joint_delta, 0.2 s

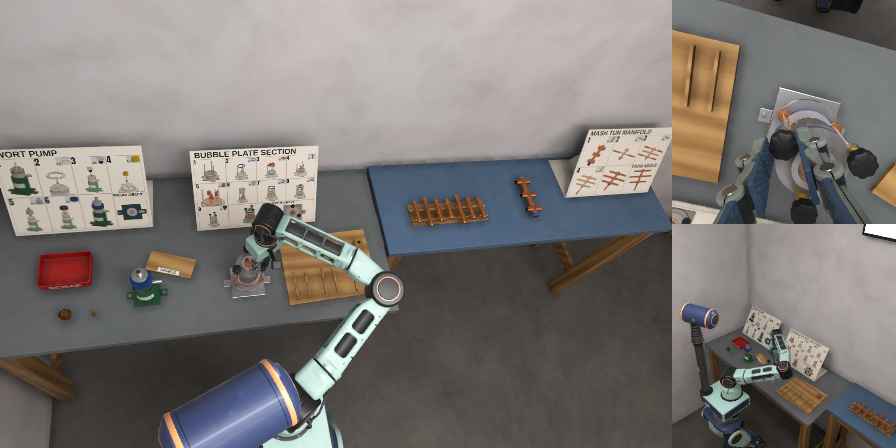R joints 56 76 102 112 108 -96 -150, 462 8 187, 0 0 -100, -48 88 0, 25. Torso joints 352. Base. Camera -142 161 1598, 44 -25 -86, -20 -96 18

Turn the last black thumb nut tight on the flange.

R504485488501509518660490 T499 B500500500
